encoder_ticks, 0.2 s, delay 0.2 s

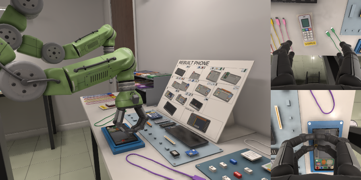R joints -17 -31 56 76 122 132 -33, 394 -144 35, 1 -18 -98, -100 -1 0, 0, tips 18 -8 130, 18 6 130, -18 10 132, -18 -10 131. L joints 15 -32 88 59 65 -153 140, 431 289 173, 0 0 -100, 0 -100 0, 126, tips 18 74 147, 18 -74 147, -18 -74 147, -18 74 147. Torso joints 730. Base. Camera 207 -693 303, 34 92 -19, 93 -36 -5
1850,1700,2689,2913,3434,3545,1668,0,18,-8,130,18,6,130,-18,10,132,-18,-10,131,2215,1682,3050,2718,2783,305,3639,126,18,74,147,18,-74,147,-18,-74,147,-18,74,147,730,0,0,2048

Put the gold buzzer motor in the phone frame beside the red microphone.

1894,1607,2695,2989,3438,3522,1639,0,18,-6,129,18,4,129,-18,5,129,-18,-5,129,2214,1684,3049,2718,2781,305,3639,126,18,74,147,18,-74,147,-18,-74,147,-18,74,147,730,0,0,2048
